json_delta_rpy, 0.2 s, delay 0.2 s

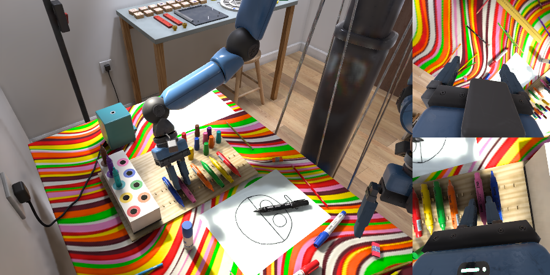R 521 -208 24, 15 52 -84, 96 -29 0, 23. L 508 281 249, 34 9 -94, 26 -97 0, 94. Base. Camera 905 205 711, -57 -47 -67, -64 77 0

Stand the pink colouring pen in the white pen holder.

{"right": {"grip": 0.01}}
